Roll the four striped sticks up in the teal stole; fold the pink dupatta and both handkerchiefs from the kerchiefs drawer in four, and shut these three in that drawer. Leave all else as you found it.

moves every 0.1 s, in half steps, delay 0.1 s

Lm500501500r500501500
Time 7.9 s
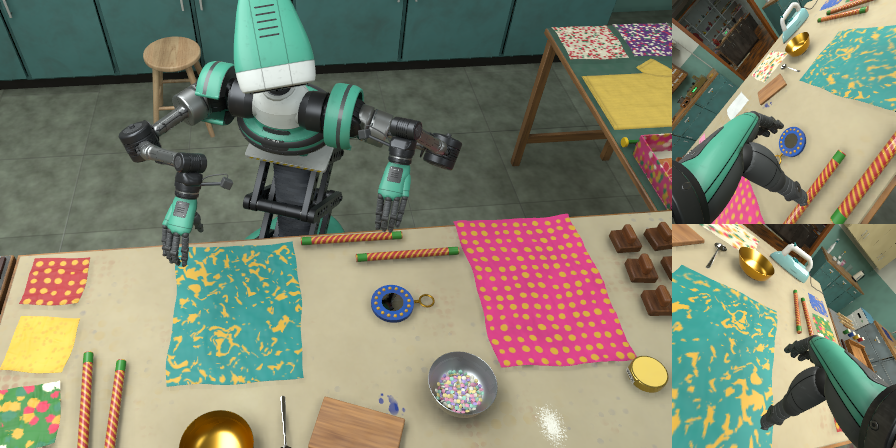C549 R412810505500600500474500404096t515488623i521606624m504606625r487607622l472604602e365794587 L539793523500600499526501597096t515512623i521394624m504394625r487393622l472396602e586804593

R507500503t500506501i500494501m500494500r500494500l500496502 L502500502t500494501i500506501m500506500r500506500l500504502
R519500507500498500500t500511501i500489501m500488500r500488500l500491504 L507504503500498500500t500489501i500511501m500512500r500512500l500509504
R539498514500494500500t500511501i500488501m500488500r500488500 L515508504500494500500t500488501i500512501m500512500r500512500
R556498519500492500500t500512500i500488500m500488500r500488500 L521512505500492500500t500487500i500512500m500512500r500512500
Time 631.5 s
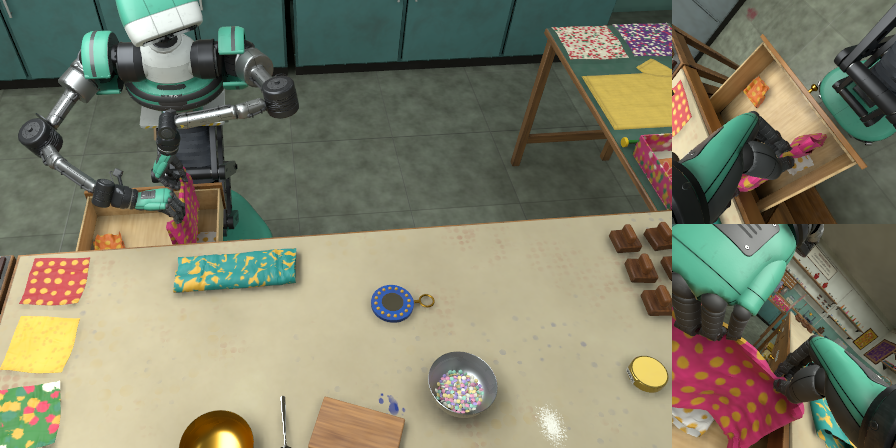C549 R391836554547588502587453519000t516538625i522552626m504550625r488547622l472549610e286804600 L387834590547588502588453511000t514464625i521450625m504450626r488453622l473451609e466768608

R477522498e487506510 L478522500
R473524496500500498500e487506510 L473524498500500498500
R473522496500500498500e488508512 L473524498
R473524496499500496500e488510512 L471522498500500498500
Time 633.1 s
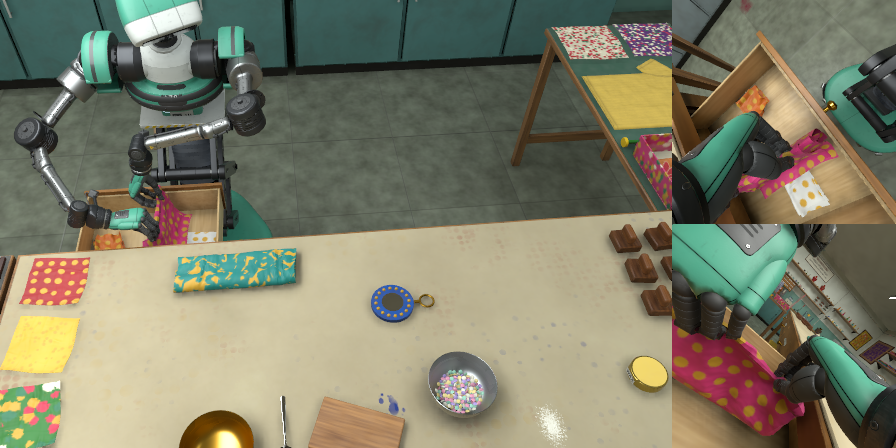C549 R369854552550587501585451519000t516538625i522552626m504550625r488547622l472549610e278810610 L365853587550586502586450511000t514464625i521450625m504450626r488452622l473451609e442777599

hold
R500498500500500500500
hold
hold
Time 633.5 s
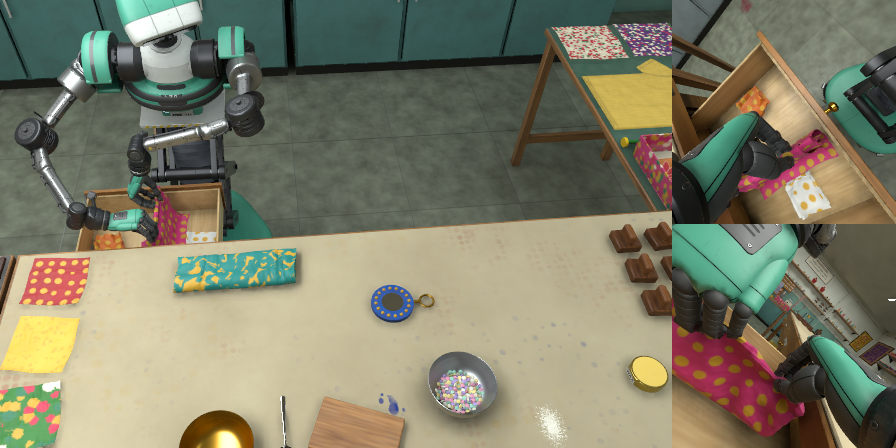C549 R369854552551586501584450520000t516538625i522552626m504550625r488547622l472549610e278811610 L364853587550586502586450511000t514464625i521450625m504450625r488452622l473451609e441778599

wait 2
L500500500
R498504498 L496504501
R492510499 L490510502
R484518499 L484518499
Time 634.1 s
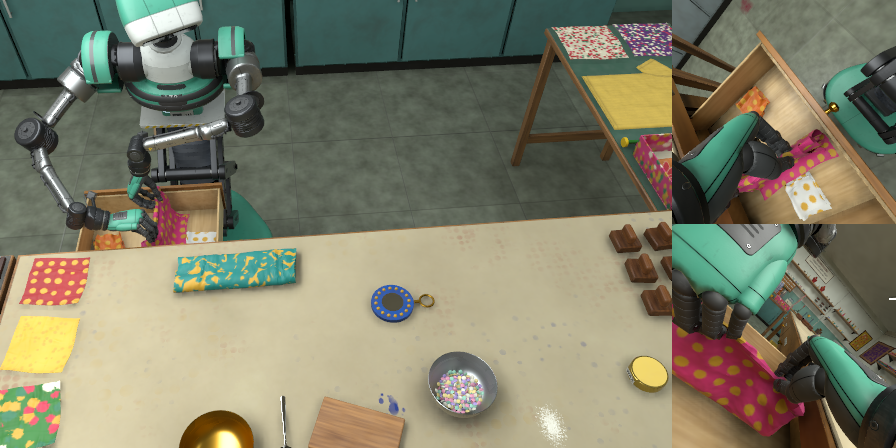C549 R368855552550586501584450520000t516538625i522552626m504550625r488547622l472549610e278811610 L364854587550587502586450511000t514464625i521450625m504450625r488452622l473451609e441778599

R477524496500500502500 L479524497500498502500
R473530496 L473530498499500504500e475514498
R471534496499500504500 L469534499499500504500
R469536497 L467536499499500504500
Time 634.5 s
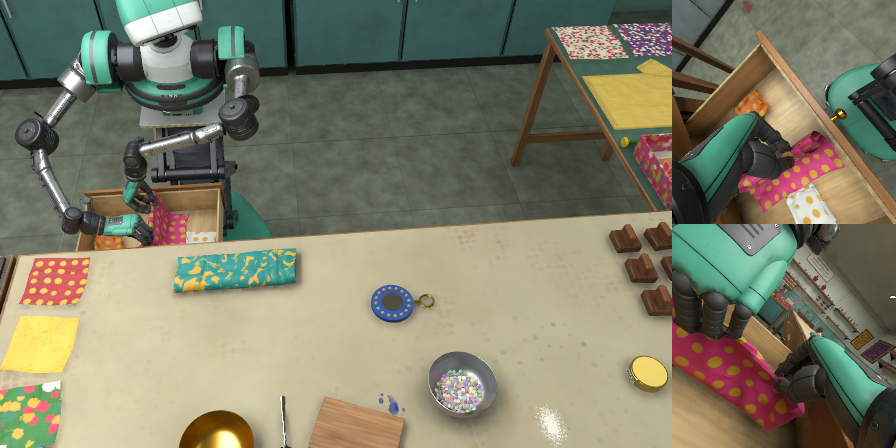C549 R363861551549587502585451520000t516538625i522552626m504550625r488547622l472549610e277812611 L359860586549587502587451511000t514464625i521450625m504450625r488452622l473451609e437781598

R469536497499500504500 L467536499499500506500
R469536495499502506500e496498501 L467536497499500508500
R469536495498502511500 L469536497499500508500
R469534495498500512500 L469536499498500511500
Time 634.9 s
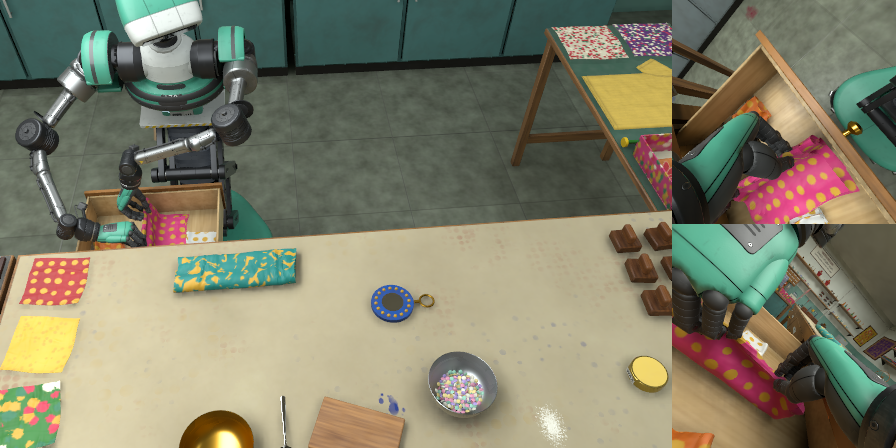C549 R356869551546589500587455519000t516538625i522552626m504550625r488547622l472549610e277813612 L352868586545589502589455511000t514464625i521450625m504450625r488452622l473451609e431786598

R469534497498500512500 L467536499498500512500
R469534495496502515500 L469536499498500514500
R469532495496502515500 L469534499497500517500
R471528495496502515500 L471528498497500517500e504542510
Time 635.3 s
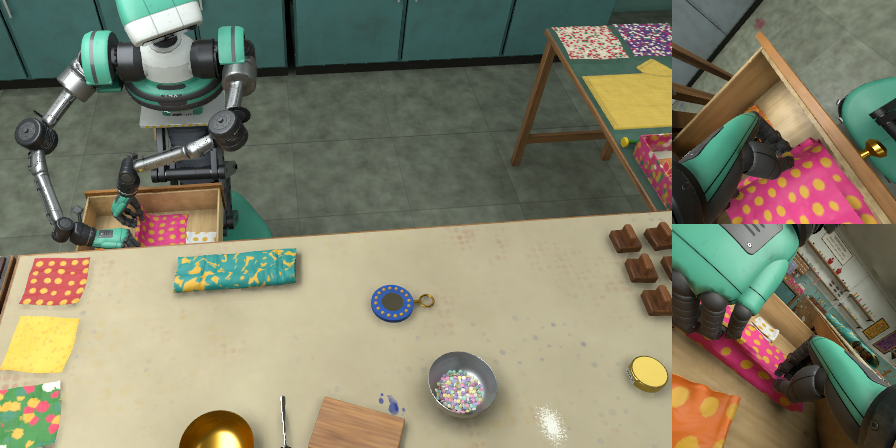C549 R349877550537593498591464519000t516538625i522552626m504550625r488547622l472549610e276812612 L345875585537593501592464512000t514464625i521450625m504450625r488452622l473451609e428792599

R477524496496502515500 L476522500498502514500e506544511
R483514497498500512500 L484518501500500512500e505526507
R489508498497500509500 L490510502499500508500
L494506503499500504500
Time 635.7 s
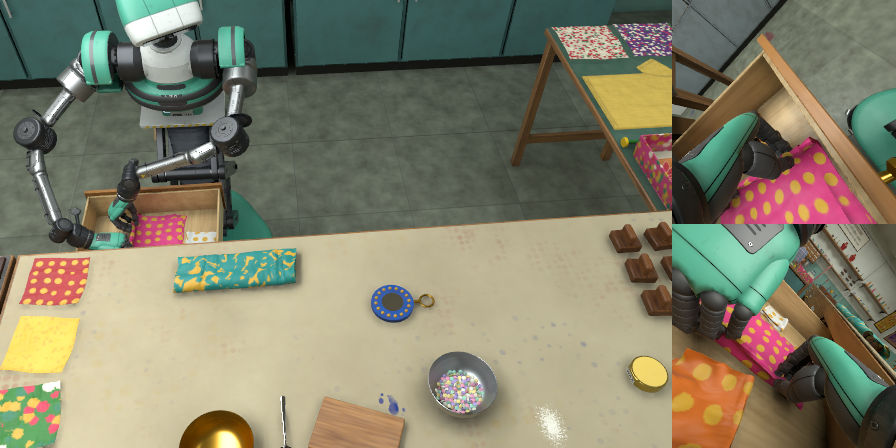C549 R344881549528596497594473519000t516538625i522552626m504550625r488547622l472549610e276812612 L340880584527596500596473512000t514464625i521450625m504450625r488452622l473451609e428799601

L498502502
hold
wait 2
R500500498t500510497i499494498m500499499r499502500l500502500 Lt502488496i500505498m500502499r500499500l499498500
R498500498500500502500t500502499i499502500m499506500r499508501l499507500 L498498502498500502500t501496498i500496500m499494500r499492500l500494500
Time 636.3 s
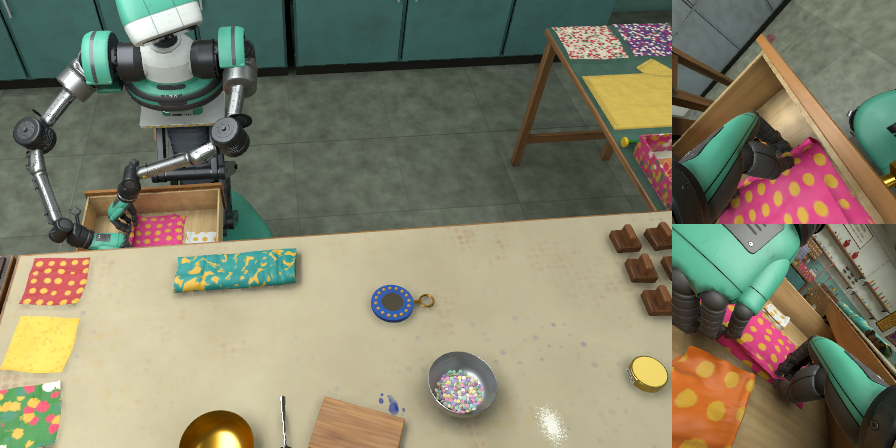C549 R344882549527596496595474519000t516538625i522552626m504550625r488547622l472549610e275812612 L340880584526596499596474511000t514464625i521450625m504450625r488452622l473451609e428800601

R496500499499500504500t499493500i499509500m500512500r500515501l498519501 L496498503496500503500t501506499i500487501m500488500r500485500l500487501
R494498499499500504500t499489500i499509499m500512500r500518501l500516500 L494498503496500503500t501509500i500485501m500488500r500484500l500484500
R494498501499500506500t499489500i500513499m500510500r501512500 L494496501495500505500t500510500i500487500m500489500l500491500
R492498501499500508500t500494500i500508500m500506500r500505499l502504499 L492496499495500507500t500505500i500494499m500494500r500495500l500494499
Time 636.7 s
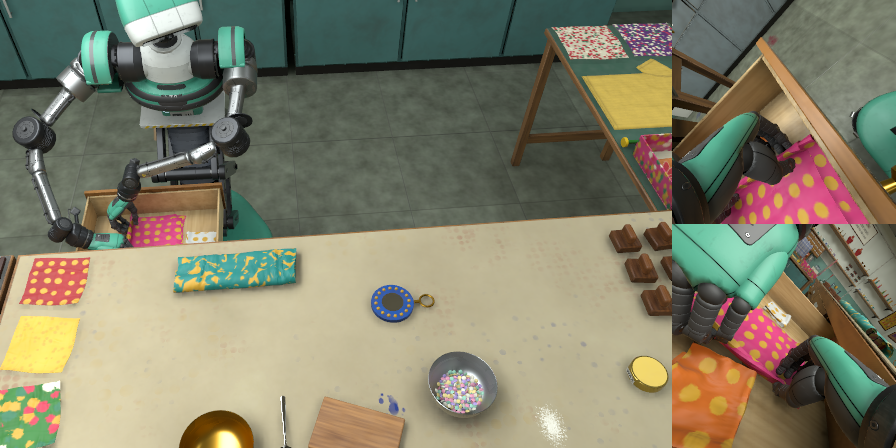C549 R342882549524597496595477519016t515530624i521560625m504562625r487564623l471566610e275811612 L338880585524597497596476512017t515470624i521437626m504438625r487436622l472436610e428800601

R492498499497502509500t500498500r500501499 L492496499497500509500i500498499l500496500
R492498499497502509500 L490498502498500511500
R492498501498500511500 L490498502498500511500
R490496502500500510500 L490496504500500510500
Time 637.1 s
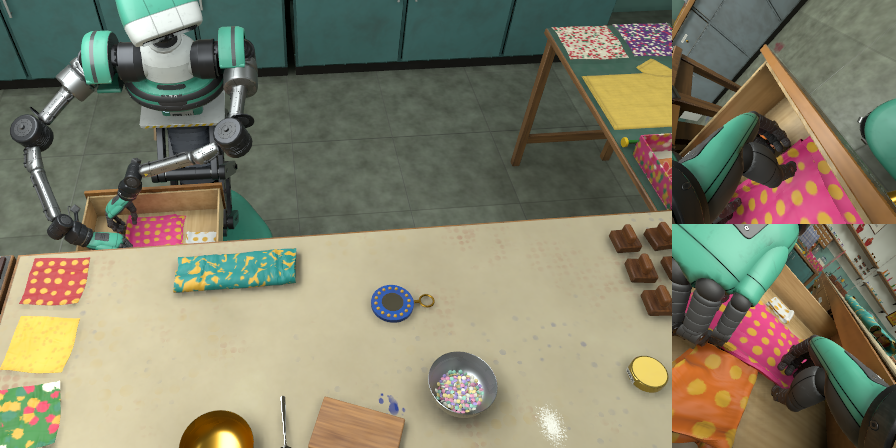C549 R341882549518598494597484519025t515527624i521567626m504566625r487567622l473569609e274809613 L336880585518598495598483512024t515473624i521433625m504433625r487434622l472431609e430801601

R486496500500502510500 L488496502500502510500
R484496501497502509500 L484498503500502510500
R486496500497500509500 L484498503500500510500
R486496500499500508500 L484496501499500508500
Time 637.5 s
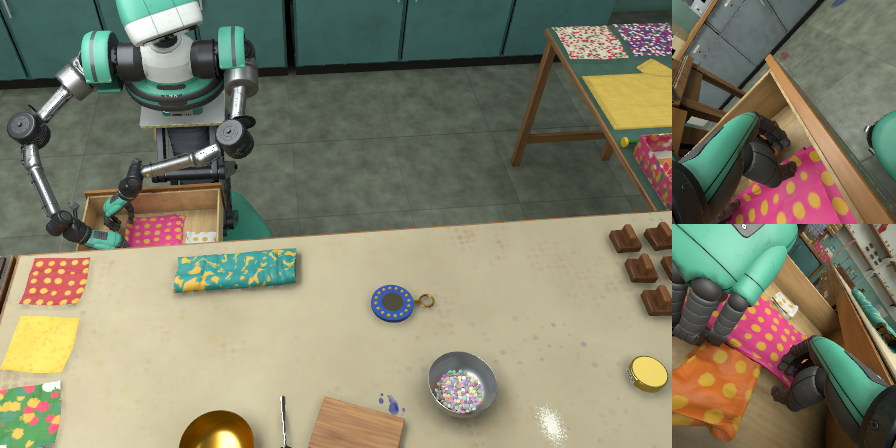C549 R337881549511599493598491518025t515527624i521567626m504567625r487567622l473569609e272807613 L333879585510599494599491511024t515473624i521433625m504433625r487434622l472431610e431802602

R486496500499500506500 L486496500499500506500
R488498500499500506500 L488498502499500506500
R492498499 L490498502499500504500
R496496501500500502500 L494496501499500504500
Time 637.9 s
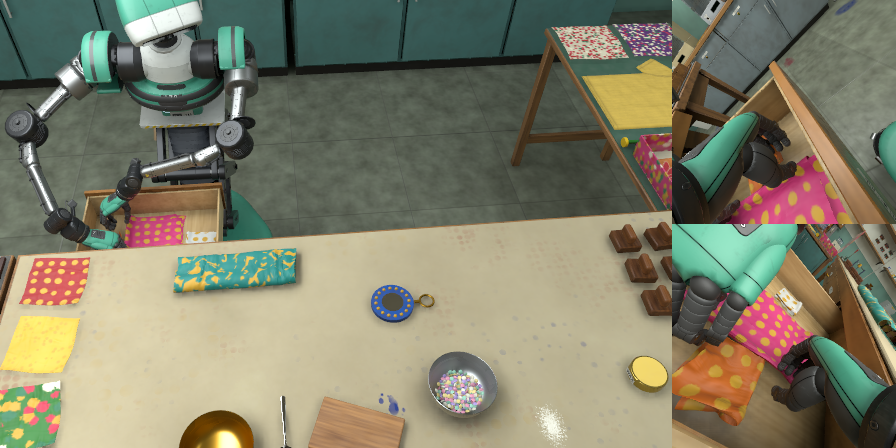C549 R334880549506600492598496518025t515527624i521567626m504567625r487567622l473569609e271806613 L330879585505600494599495511024t515473624i521433625m504433625r487434622l472431610e431804602

R496488503500500502500 L498488500501500504500
R499478504501500504500e492482499 L500476500501500504500
R503462504501500506500 L502460500501500504500
R503450504501502506500 L504448499503500506500
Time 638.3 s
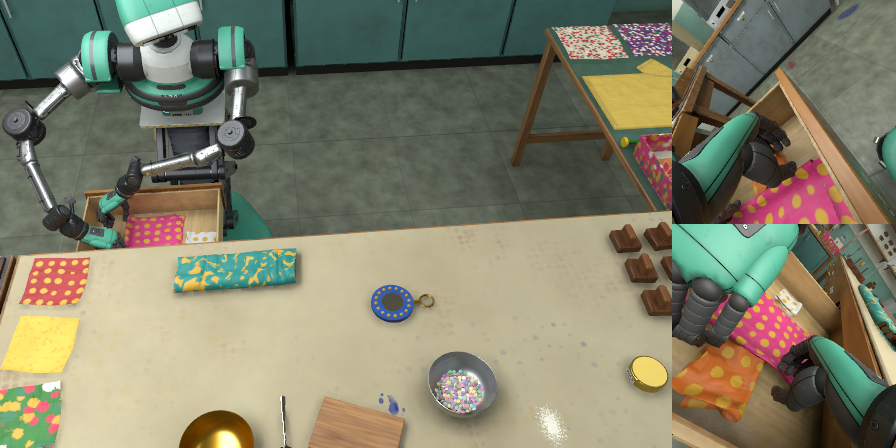C549 R334877549503600493598498518025t515527624i521567626m504567625r487567622l473569609e270804613 L329875585502600494599498511024t515473624i521433625m504433625r487434622l472431610e432803602

R503442506503502506500 L512440498e523466490
R501440506505500503500 L518438499502498502500
R501442506507498503500 L526444500502496500500
R503446506508500501500 L528452500502496500500
